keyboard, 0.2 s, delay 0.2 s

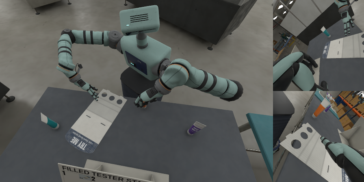R -290 662 444, -6 100 1, 81 5 -58, 24, tips 47 87 63, 22 118 85, 4 129 86. L 51 478 266, -1 100 0, 92 1 39, 26, tips 13 -13 92, 13 -66 93, 5 -36 62. Base. Camera 735, 2 82 57, 100 -3 0

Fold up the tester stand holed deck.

R> a15 f19 k2 e2 j2 L> a46 f13 s7 z4
